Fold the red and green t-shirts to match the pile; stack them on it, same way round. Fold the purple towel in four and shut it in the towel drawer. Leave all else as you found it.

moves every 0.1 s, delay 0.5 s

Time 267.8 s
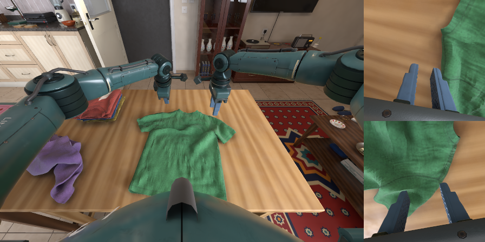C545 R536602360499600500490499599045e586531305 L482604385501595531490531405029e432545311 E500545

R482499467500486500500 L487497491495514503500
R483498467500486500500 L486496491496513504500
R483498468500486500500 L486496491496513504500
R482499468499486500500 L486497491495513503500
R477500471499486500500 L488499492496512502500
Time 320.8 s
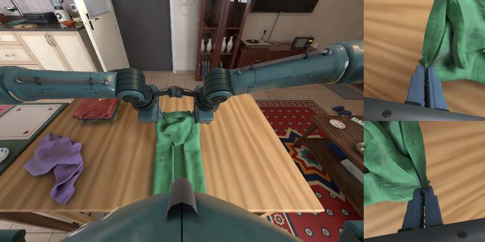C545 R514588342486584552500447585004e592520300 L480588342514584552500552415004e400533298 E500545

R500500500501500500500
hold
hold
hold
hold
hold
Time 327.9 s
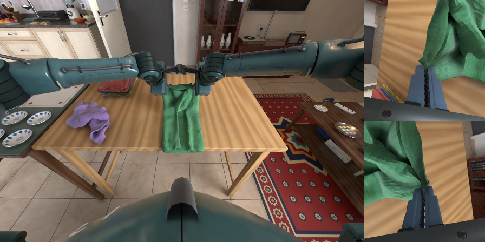C545 R517581379486569571500429570004e588523303 L484581379514569571500571430004e411534304 E500545

R501506478503500500500 L501505479503500500500
R501505478503501500500 L501505479503500500500
R501505478503500499500 L501506479503500501500
R501508480503500499500 L500508480503500500500
R501510481503500500500e502505500 L500510481503500500500
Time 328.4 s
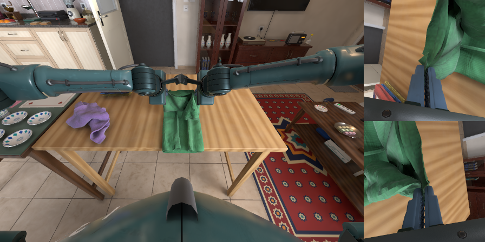C545 R518582368486564575500424565004e592523301 L485582368514565575500576435004e407534302 E500545

R501511482 L501511481503500500500
R501511481502500500500 L501511481
R501511481502500500500 L501511482502500500500
R501512482503500500500 L501512482502500500500e503506502
R501513484 L501513483502500500500
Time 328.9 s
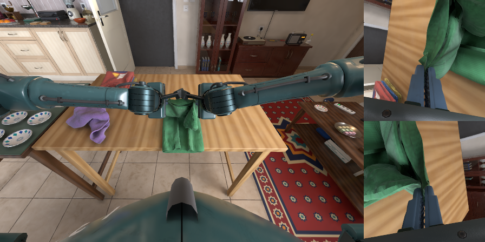C545 R518585357486560579500421561004e595526300 L485585357514560579500579439004e405537301 E500545

R501514485 L501514484
R501514485501500500500 L501515485501500501500
R501515486e496509503 L501515486
R501515485 L501515486501500500500
R501515486501500500500 L500515486
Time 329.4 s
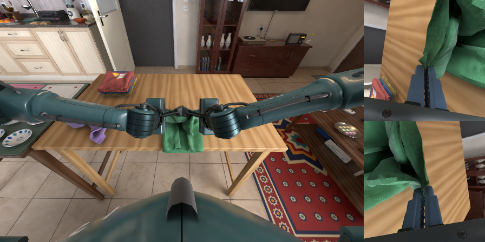C545 R519592347486557581500418557004e596531301 L485592347515557581500582443004e404542301 E500545

R501516486 L501516486501500500500
R500518487501500500500 L501518487
R500519487 L501519487501500500500
R501519487502500500500 L500520487502500500500
R501521488e492517503 L500521488502500500500e506514500
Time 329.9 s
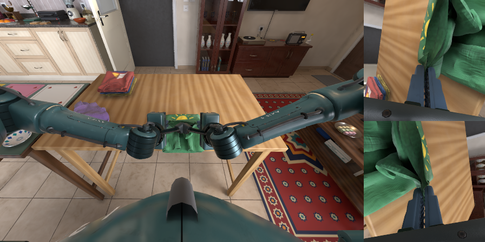C545 R519599340486556582500417556004e595535302 L486599340514556582500583444004e406547301 E500545

R500522489502501500500e491516504 L500522490502500500500
R500517492 L500517492
R500510495 L500510494
R500504498 L500503498
R500501499 L500501500
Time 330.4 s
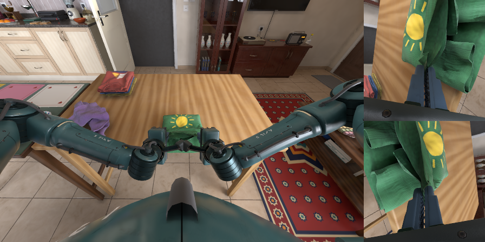C545 R519610332486554583500416554004e592546304 L486610332514553583500584446004e408556301 E500545

hold
hold
hold
R500499500500499500524 L499499500500499500524
R501498500
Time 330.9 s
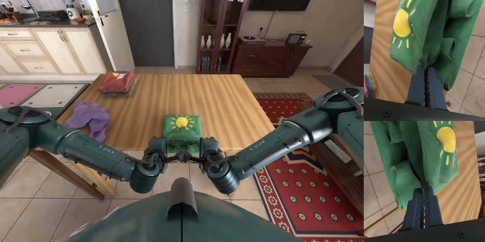C545 R519615329486553584500415553004e590550304 L486615330515553584500585447004e410560301 E500545

R501497500 L500498499
R500497499 L500497499
R500496500 L500496499
R500496500501500500500 L500497500
L500498499
R500499499 L500498499
hold
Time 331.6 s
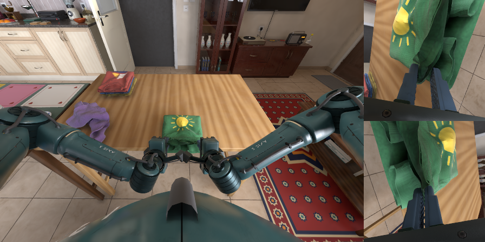C545 R519614329486553584500415553004e591550304 L486614329514553584500585447024e410560301 E500545

hold
hold
hold
R500500494 L500501495
R500501489 L500501489
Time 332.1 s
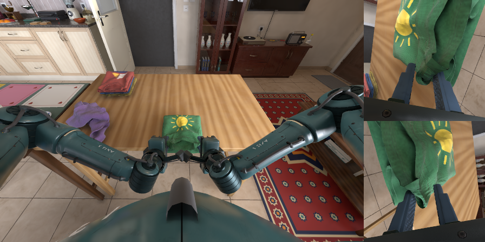C545 R519613329486552584500415553028e591549304 L486613329514553584500585447028e410559301 E500545

R499502486 L500501486
R499502487499501500500 L500501487
R500501487 L500502488501500501500
R500501488500500500500 L500502488
R501502489500499500500 L500502488500501499500
R501502489500498501500 L499501489500502498500e498500499
R501502490500498502500 L498502490500503499500
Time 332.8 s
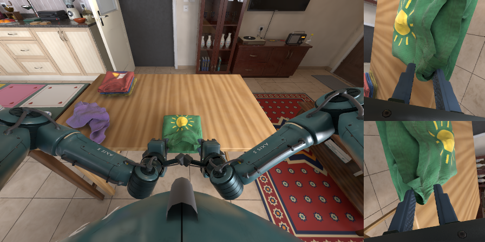C545 R519613325486552584500415553028e590552304 L486613325514553584500585447028e410562301 E500545

R501502490500497502500 L499502491500503499500
R501502490500497502500e509507495 L499503490500503498500
R501502491500497501500e511510493 L499502491500502498500
R501501495 L499501494
R501500498
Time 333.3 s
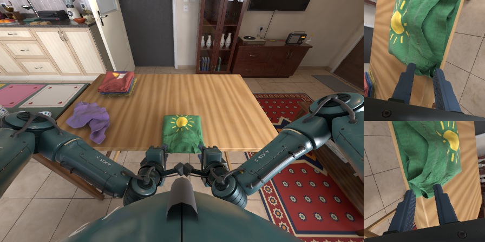C545 R519614318484553584500415553028e590554304 L486614319516552584500585448028e411563301 E500545

hold
hold
R499503500501500501540e501506498 L501503500501501500540
R498506499501500501540e502512496 L502506500501501499540
R498508499502499501540e503515494 L503507499501501499540
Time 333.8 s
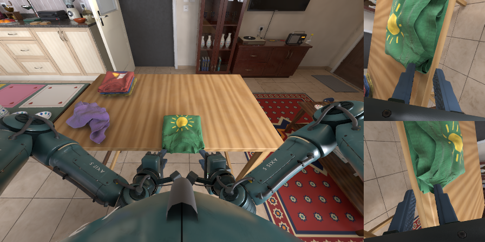C545 R520615315480552583500415553028e593557301 L485615314520552583500585447028e409564299 E500545

R498508499502499501534e503514494 L503507499501501500533
R498508499e503513494 L503507499502501500500
R497507500502499501500e502511495 L503507499502501499500
R496506501503499501500e501512495 L504507500502502499500
R496506502503499501500e500513494 L504507502503502500500
